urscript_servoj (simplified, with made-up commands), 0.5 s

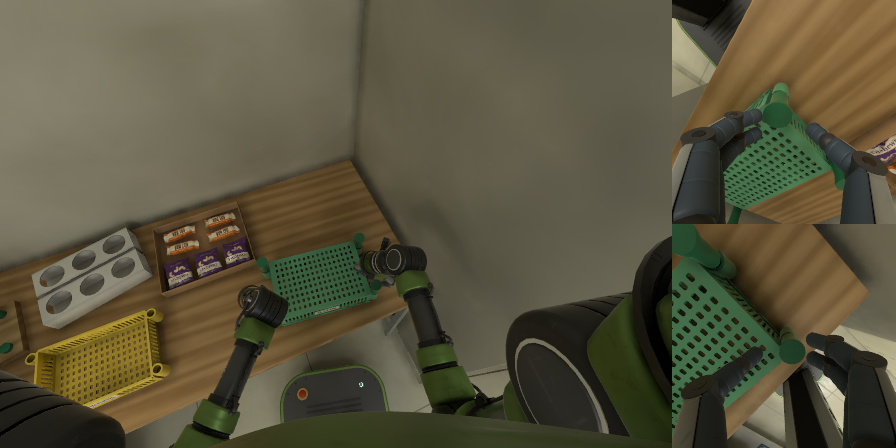R joints -2 -15 105 30 -67 112, 410 -174 137, 8 -11 -99, -48 -87 6, 47, tips 0 -32 145, 12 32 147, -12 32 146. L joints -26 -21 108 -38 -74 -95, 358 154 130, 7 -8 -99, 64 77 -1, 48, tips 0 34 145, 12 -32 146, -12 -32 147. Torso joints 831. Base. Camera 97 -10 1021, 50 -7 -86, -14 -99 0
right: servoj([-0.0335, -0.2705, 1.8369, 0.5291, -1.1705, 1.9474])
right: rq_move(159)
right: set_thumb([0.000, -0.032, 0.145])
right: set_index([0.012, 0.032, 0.147])
right: set_middle([-0.012, 0.032, 0.146])
left: servoj([-0.4497, -0.3675, 1.8819, -0.6683, -1.2964, -1.6559])
left: rq_move(158)
left: set_thumb([0.000, 0.034, 0.145])
left: set_index([0.012, -0.032, 0.146])
left: set_middle([-0.012, -0.032, 0.147])
set_torso([0.831])
set_base([0.000, 0.000, 0.0000])

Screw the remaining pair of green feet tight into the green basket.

right: servoj([-0.1059, -0.2490, 1.8727, 0.4074, -1.4279, 0.9981])
right: rq_move(158)
right: set_thumb([0.000, -0.033, 0.145])
left: servoj([-0.4356, -0.3400, 1.8970, -0.5870, -1.6232, -0.6844])
left: rq_move(157)
set_base([0.000, 0.000, -0.0002])
